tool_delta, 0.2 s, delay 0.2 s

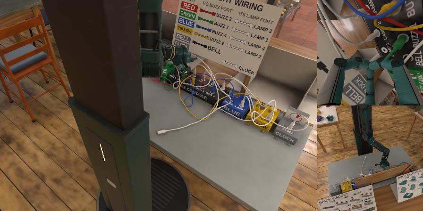R 149 674 997, 45 69 56, -89 38 24, 0, tips 0 -9 138, 5 3 135, -9 5 138. Base. Camera 781, 0 70 71, 100 -1 0

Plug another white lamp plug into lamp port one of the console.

R504503505500500500503t500516487i485491486m518489483 B500500500
